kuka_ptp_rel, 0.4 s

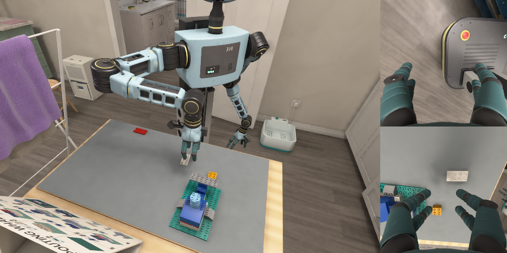R joints 98 73 -105 126 -94 82 92, 383 -265 934, 1 0 -100, -79 62 -1, 46, tips 19 -31 131, 19 31 131, -19 31 131, -19 -31 131. L joints -34 -7 24 68 -154 42 -134, 59 268 468, 0 -18 -98, 0 -98 18, 112, tips 19 66 131, 19 -66 131, -19 -66 131, -19 66 131. Torso joints 701. Base. Camera 876 -520 1499, -70 35 -62, 43 90 3

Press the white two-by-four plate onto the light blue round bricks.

R: PTP_REL {A1 -4.29, A2 0.59, A3 -2.32, A4 3.93, A5 -6.02, A6 -3.47, A7 4.71}
R: GRIP(45.7)
